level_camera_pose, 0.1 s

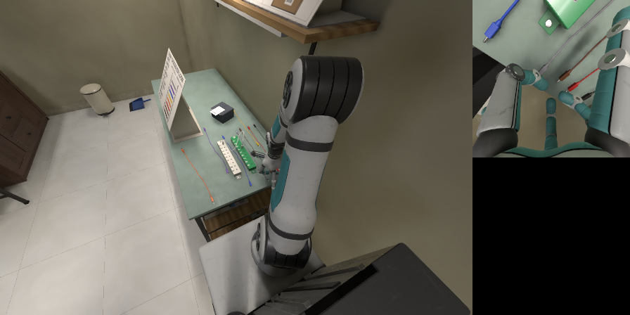R 183 736 493, 9 100 3, 96 -10 25, 26, tips 0 -21 132, 113 -37 129, 12 17 132, -13 17 132, -113 -37 129. Base. Head -25 51. Camera 780, 0 78 63, 100 0 0
R546684373509600503596490525026t500500500i500500500m500500500r500500500l500500500 B500500500 E500500

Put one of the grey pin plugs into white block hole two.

R543682368507600502597493524025i499501501l501501501
